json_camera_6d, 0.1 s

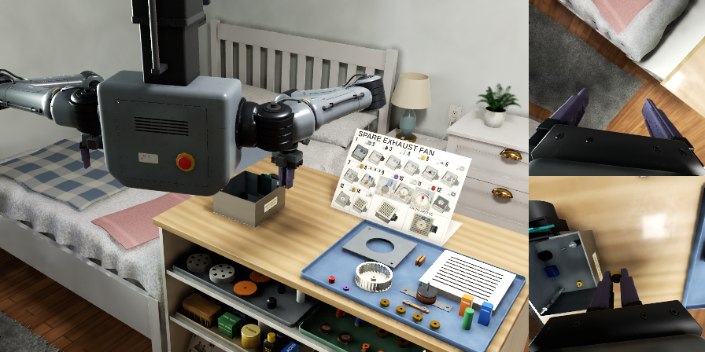R 74 25 1918, -2 90 43, 82 26 -50, 17. L -555 -36 1931, -2 90 44, 98 11 -18, 94. Base. Camera 1004, 2 -90 -44
{"right": {"position": [0.074, 0.025, 1.918], "rotation": [0.565, -0.350, 0.747, 0.825, 0.257, -0.504], "gripper": 0.017}, "left": {"position": [-0.555, -0.036, 1.931], "rotation": [0.208, -0.431, 0.878, 0.978, 0.108, -0.179], "gripper": 0.094}, "base": [0.000, 0.000, 0.000]}

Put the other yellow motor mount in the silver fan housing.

{"right": {"position": [0.042, 0.004, 1.955], "rotation": [0.565, -0.352, 0.746, 0.825, 0.259, -0.502], "gripper": 0.000}, "left": {"position": [-0.555, -0.036, 1.931], "rotation": [0.208, -0.431, 0.878, 0.978, 0.106, -0.180], "gripper": 0.094}, "base": [0.000, 0.000, 0.000]}
